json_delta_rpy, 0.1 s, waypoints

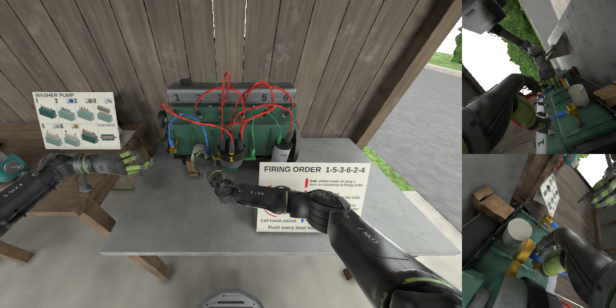R 615 106 231, 100 -9 2, 9 100 0, 13, tips 14 32 124, 22 60 126, 5 59 126, -10 43 56, -22 42 51. L 528 329 289, 81 -56 -18, 57 82 -1, 68, tips 15 -5 124, 24 -88 125, 7 -88 125, -10 -40 66, -22 -39 59. Base. Head 0 41. Camera 107 3 676, 75 0 -66, 0 -100 0

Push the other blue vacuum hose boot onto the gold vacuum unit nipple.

{"right": {"position": {"x": -34.4, "y": 3.9, "z": -0.8}, "rotation": {"roll": 0.0, "pitch": 0.2, "yaw": 0.1}, "grip": 0.45, "thumb": {"thumb_x": 0.0, "thumb_y": -18.1, "thumb_z": -0.5}, "index": {"index_x": 0.0, "index_y": 19.0, "index_z": -0.5}, "middle": {"middle_x": 0.0, "middle_y": 19.6, "middle_z": -0.5}, "ring": {"ring_x": 0.0, "ring_y": -1.5, "ring_z": 4.0}, "little": {"little_x": 0.0, "little_y": -1.5, "little_z": 3.0}}, "left": {"position": {"x": -0.5, "y": -0.4, "z": 0.7}, "rotation": {"roll": 0.0, "pitch": -0.1, "yaw": 0.1}, "thumb": {"thumb_x": -0.4, "thumb_y": -1.0, "thumb_z": 0.8}, "index": {"index_x": 0.0, "index_y": 0.1, "index_z": 0.4}, "middle": {"middle_x": 0.0, "middle_y": 0.1, "middle_z": 0.0}, "ring": {"ring_x": 0.0, "ring_y": 0.0, "ring_z": -0.6}, "little": {"little_x": 0.4, "little_y": 0.0, "little_z": -0.6}}, "base": {"forward": 0.5, "left": 0.0, "turn_left": 0.0}, "head": {"pan": 0.0, "tilt": 0.3}}
